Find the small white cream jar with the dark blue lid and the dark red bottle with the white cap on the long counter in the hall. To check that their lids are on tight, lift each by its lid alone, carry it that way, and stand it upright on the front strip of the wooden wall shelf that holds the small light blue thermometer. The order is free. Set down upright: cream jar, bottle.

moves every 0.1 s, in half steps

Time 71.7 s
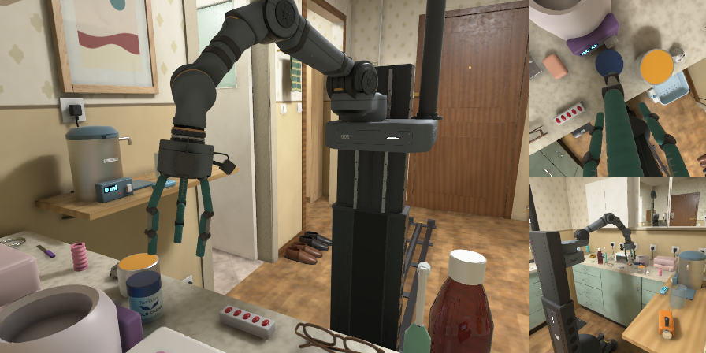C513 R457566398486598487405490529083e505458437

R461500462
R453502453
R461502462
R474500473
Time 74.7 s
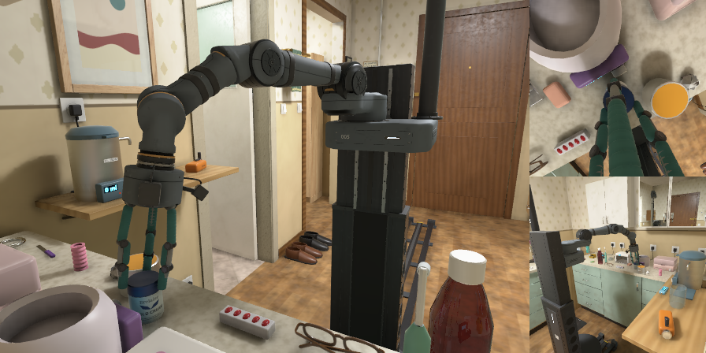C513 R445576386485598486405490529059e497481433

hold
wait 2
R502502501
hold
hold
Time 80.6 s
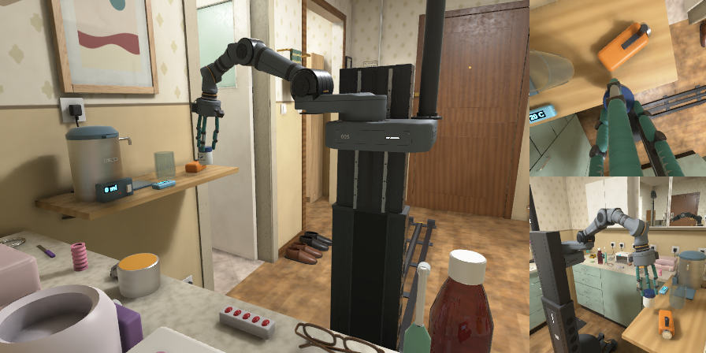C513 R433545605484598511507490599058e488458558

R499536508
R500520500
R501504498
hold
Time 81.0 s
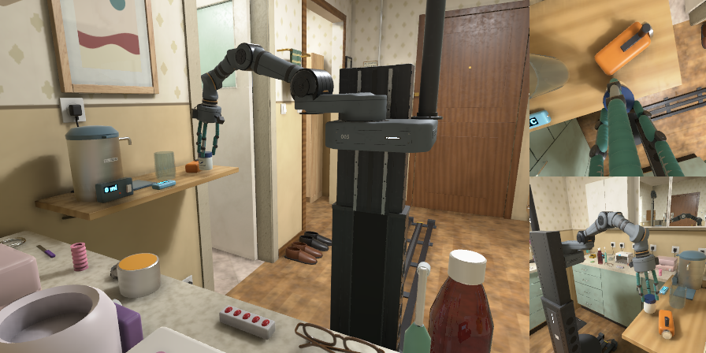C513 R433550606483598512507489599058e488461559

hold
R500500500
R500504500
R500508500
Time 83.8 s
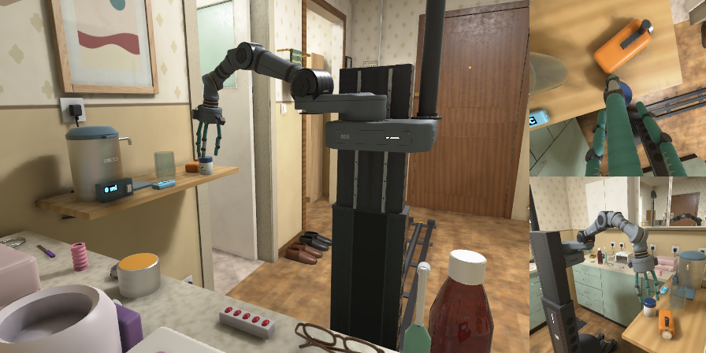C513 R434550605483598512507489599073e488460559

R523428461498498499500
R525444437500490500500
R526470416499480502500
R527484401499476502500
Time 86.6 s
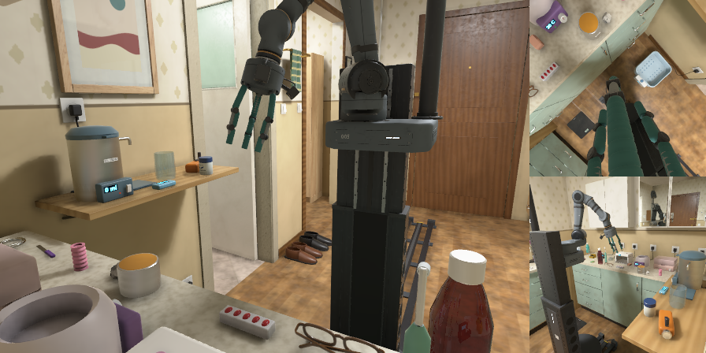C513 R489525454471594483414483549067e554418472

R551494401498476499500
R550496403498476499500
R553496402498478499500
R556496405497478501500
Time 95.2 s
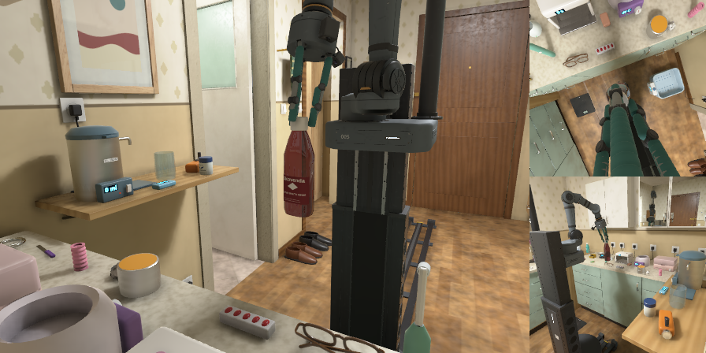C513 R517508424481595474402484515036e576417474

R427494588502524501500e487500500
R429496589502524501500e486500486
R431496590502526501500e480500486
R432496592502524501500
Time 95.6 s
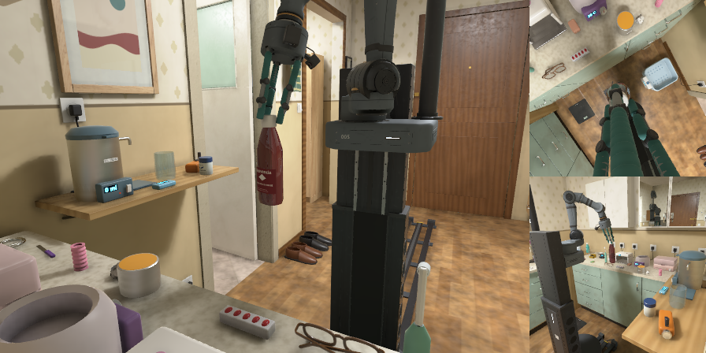C513 R501508443477595478407485533036e573417473

R433494591502524501500
R432496594502524501500
R434496593501524503500
R437496592501524503500
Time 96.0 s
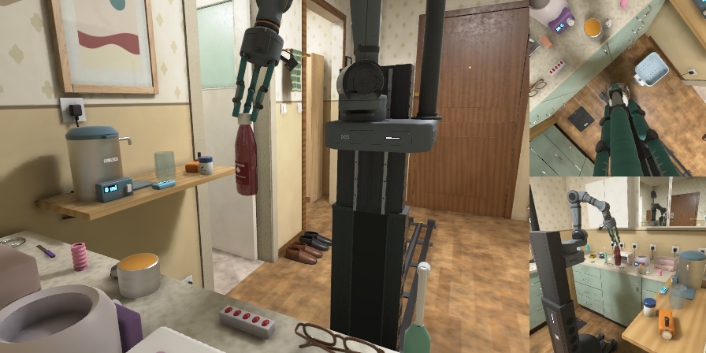C513 R487507463473595483414484549036e563417473

R439496593502526501500
R439496593500526500500
R440498595500524500500
R442498594501522503500
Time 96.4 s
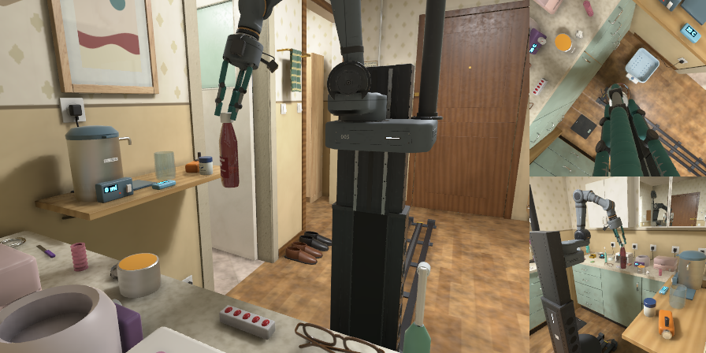C513 R473507484471595488424485564036e550417478

R442496594501524503500
R445496593502524501500
R444496595502522501500
R444498595499522502500
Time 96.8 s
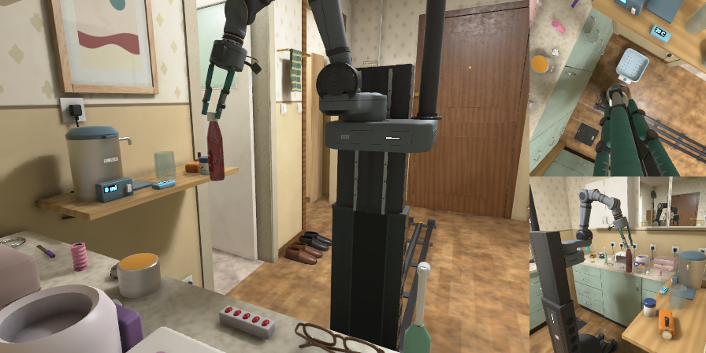C513 R460507504470595494437485576036e536419486

R445498597499524502500
R445496597501522503500
R446496595501522503500
R447498593501522503500
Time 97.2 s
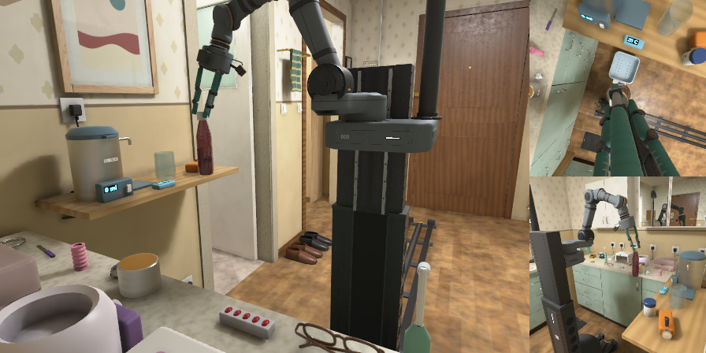C513 R448507526470595499451485586036e522422498

R446498595501522503500
R446496595501522503500
R446496595501522503500
R445498597501522503500
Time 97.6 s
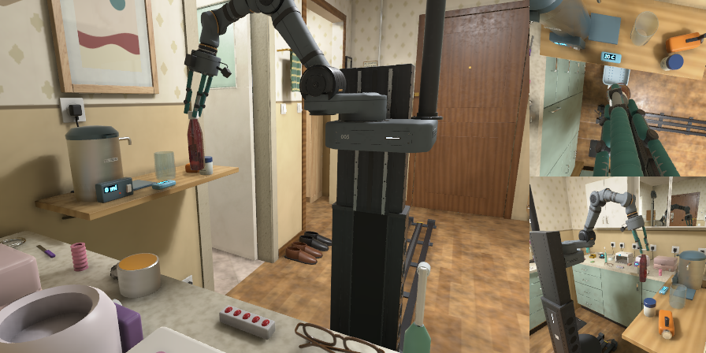C513 R436507547470595504466485593036e509428511

R446498595501522504500
R447498593501524504500
R453502583501528503500
R460506568501528503500
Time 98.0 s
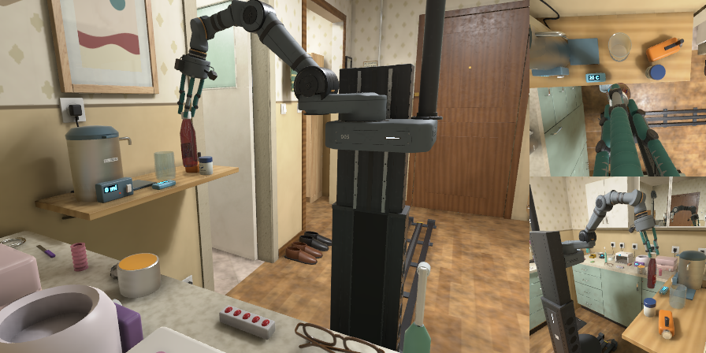C513 R425508566472595510485485598036e496436526

R464512557502518505500
R471520549
R476534542
R482546532
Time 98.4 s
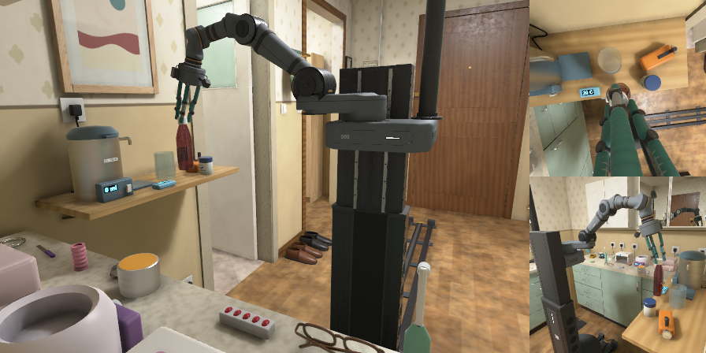C513 R418514577471595512491484598036e490444535

R490546516
R497536501
R502518494
R503504497
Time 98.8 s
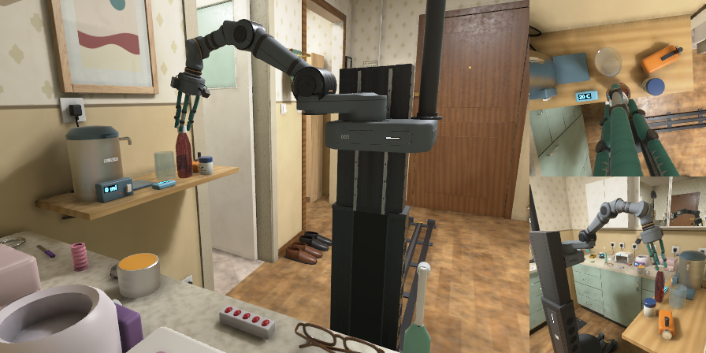C513 R417521578470595513490484598036e488448536

R502498501
hold
hold
R501502498
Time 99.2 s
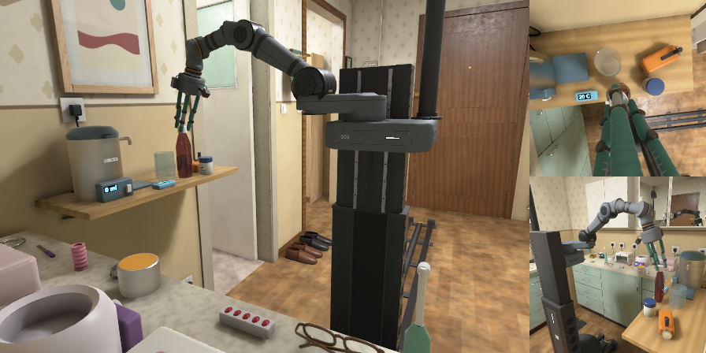C513 R417521578471595512490484598036e488448537

R501506498
R502510501
R502508501
R501508498
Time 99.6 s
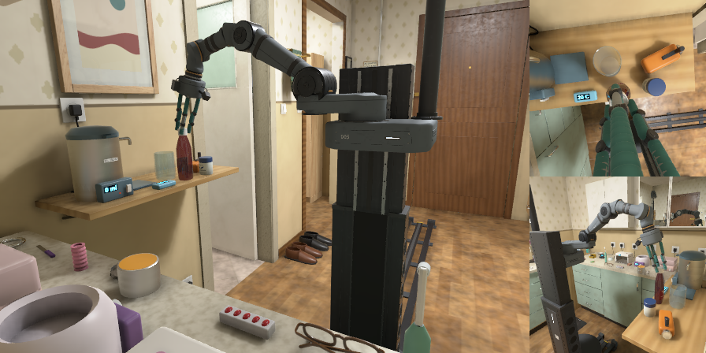C513 R417524578470595512490484598036e488448537

R501508498
R501508498
R500498500
hold
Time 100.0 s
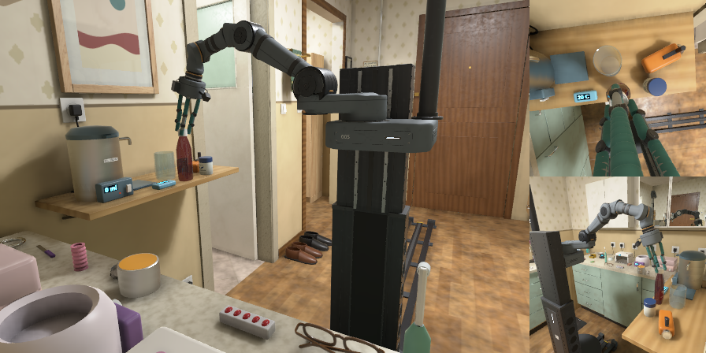C513 R417524578471595512490484598036e488449536

hold
hold
hold
hold
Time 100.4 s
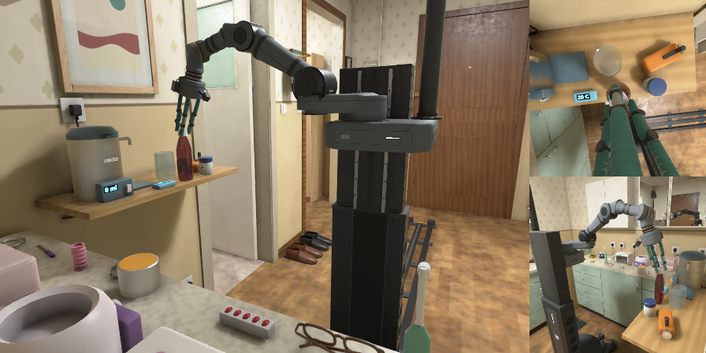C513 R417524578471595512490484598036e488449536

R500500500500500500524
hold
hold
hold
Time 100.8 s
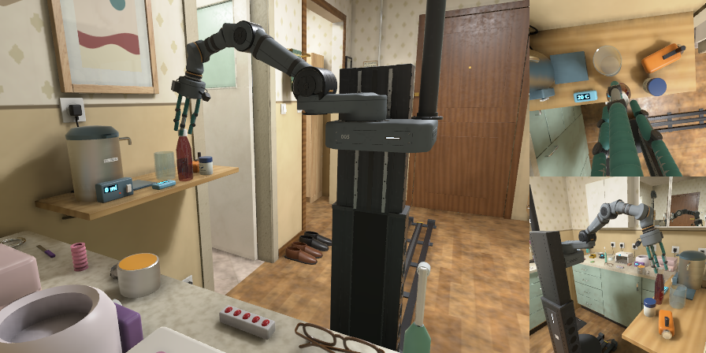C513 R417524578471595512490484598052e488449537

hold
hold
hold
R503490499
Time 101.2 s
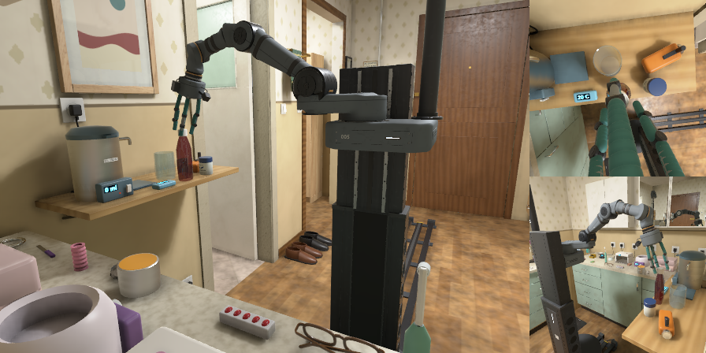C513 R418524578471595512490484598060e488449536

R508474496
R518454492
R526438488500500500521
R539432480
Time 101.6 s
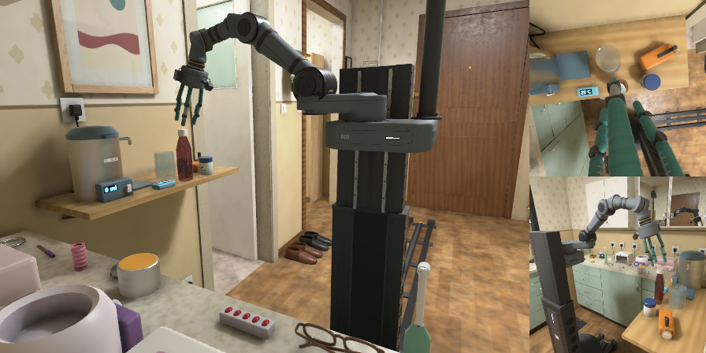C513 R422513576470595513490484598063e492443534

R555438473502500501539
R560448469501498503500
R559460466501498503534
R548472475501500503500
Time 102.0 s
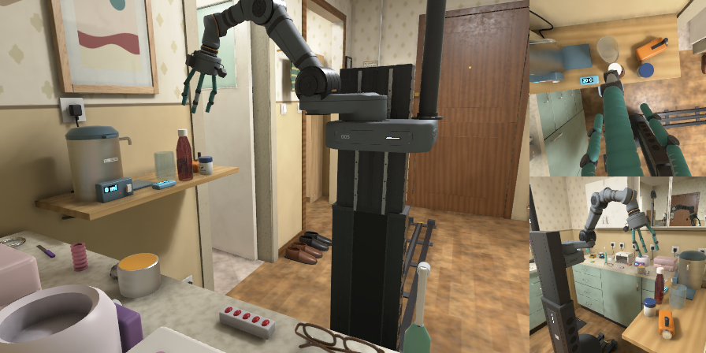C513 R434502569467593514490482598096e504432525

R532482482
R516492491
hold
hold
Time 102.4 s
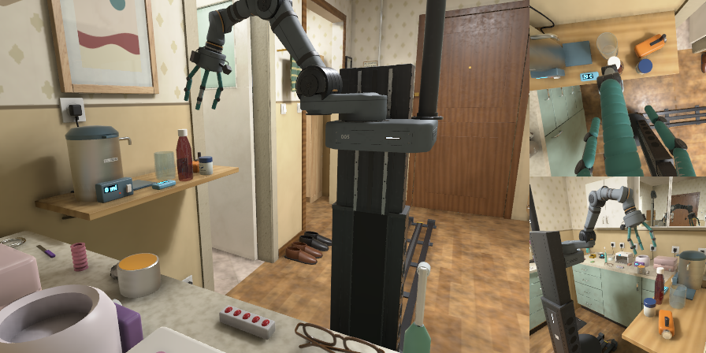C513 R438501568467593514490482598108e508429521

hold
hold
hold
hold
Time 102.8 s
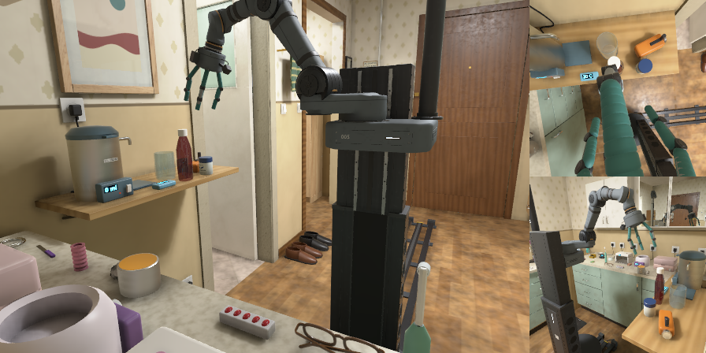C513 R438501568467593514490482598108e508429521

hold
hold
hold
hold
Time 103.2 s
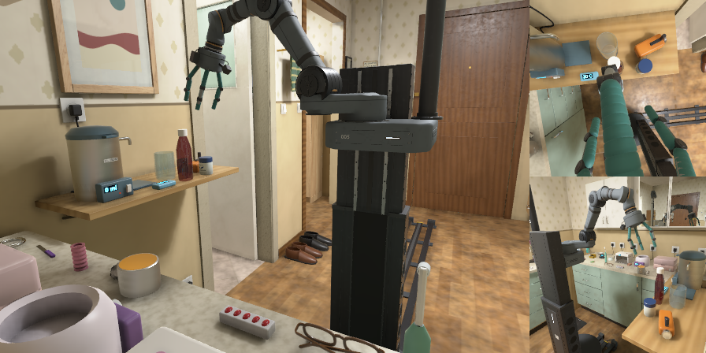C513 R438501568467593514490482598108e508429521

done
